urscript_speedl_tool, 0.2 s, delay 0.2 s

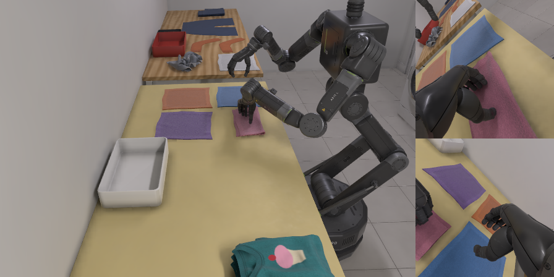R 142 651 1641, -8 100 -1, -97 -8 -21, 49, tips 15 14 124, 21 79 125, 4 79 125, -13 80 122, -28 82 109. L 179 799 1456, 0 100 0, 3 0 -100, 55, tips 15 -12 124, 21 -82 125, 4 -82 125, -12 -82 121, -28 -84 109. Base. Camera 823, -1 53 85, 100 3 0

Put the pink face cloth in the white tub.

speedl(in_tool([0.002, -0.006, -0.004, 0.00, 0.00, 0.00]), a=5) # right
rq_move(124) # right
set_thumb([0.000, 0.000, 0.000]) # right
set_index([0.000, 0.000, 0.000]) # right
set_middle([0.000, 0.000, 0.000]) # right
set_ring([0.000, 0.000, 0.000]) # right
set_little([0.000, 0.000, 0.000]) # right
speedl(in_tool([0.001, 0.000, 0.008, 0.00, 0.00, 0.00]), a=5) # left
rq_move(109) # left
set_thumb([0.000, 0.000, 0.000]) # left
set_index([0.000, 0.000, 0.000]) # left
set_middle([0.000, 0.000, 0.000]) # left
set_ring([0.000, 0.000, 0.000]) # left
set_little([0.000, 0.000, 0.000]) # left
set_base([0.000, 0.000, 0.00])
